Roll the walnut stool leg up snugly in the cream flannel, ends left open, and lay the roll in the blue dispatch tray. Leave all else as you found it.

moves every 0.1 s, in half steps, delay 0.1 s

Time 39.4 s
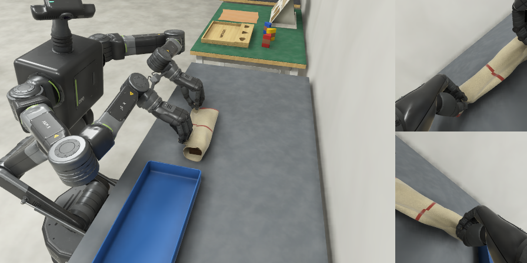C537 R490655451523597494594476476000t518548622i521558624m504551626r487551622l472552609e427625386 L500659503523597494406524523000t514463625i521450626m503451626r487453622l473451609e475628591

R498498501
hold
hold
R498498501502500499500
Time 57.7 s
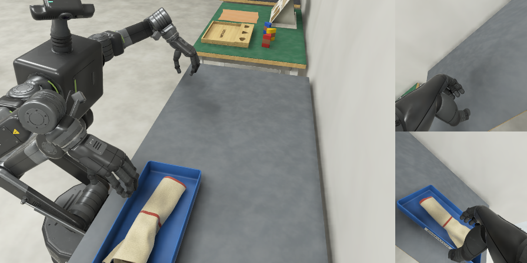C537 R452630374501600500599499486076t515501625i521592625m504592625r487592622l473590609e362622367 L489641541500600500403500524037t515479624i521427626m504427625r488428622l472425609e451620621

done
